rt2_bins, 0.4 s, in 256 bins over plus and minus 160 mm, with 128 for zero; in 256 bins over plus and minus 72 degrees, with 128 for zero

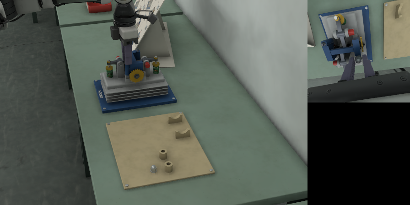R 744 129 1006, 0 0 -100, -27 -96 0, 21. Base. Camera 82 -1001 1695, 47 69 -55, 83 -56 -1

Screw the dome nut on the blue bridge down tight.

0 128 128 128 128 128 149 205 128 128 128
